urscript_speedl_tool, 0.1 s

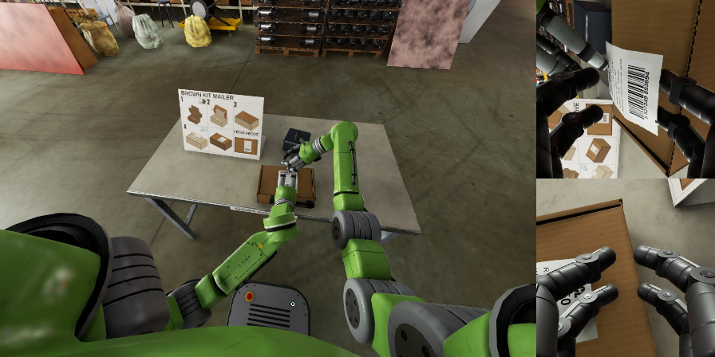R 82 578 504, -66 74 16, 27 4 96, 13, tips 18 -15 146, 18 14 147, -18 18 147, -18 -15 146. L 74 565 376, 17 52 84, -5 86 -52, 45, tips 18 31 146, 18 -29 146, -18 -28 146, -18 30 147. Base. Camera 707, 0 81 59, 100 0 0

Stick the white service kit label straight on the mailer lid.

speedl(in_tool([0.004, -0.009, -0.014, -0.33, -0.37, 0.71]), a=5) # right
rq_move(226) # right
set_thumb([0.000, 0.000, 0.000]) # right
set_index([0.000, 0.000, 0.000]) # right
set_middle([0.000, 0.000, 0.000]) # right
set_ring([0.000, 0.000, 0.000]) # right
speedl(in_tool([0.000, 0.000, 0.000, 0.00, 0.00, 0.00]), a=5) # left
rq_move(165) # left
set_thumb([0.000, 0.000, 0.000]) # left
set_index([0.000, 0.000, 0.000]) # left
set_middle([0.000, 0.000, 0.000]) # left
set_ring([0.000, 0.000, 0.000]) # left
set_base([0.000, 0.000, 0.00])
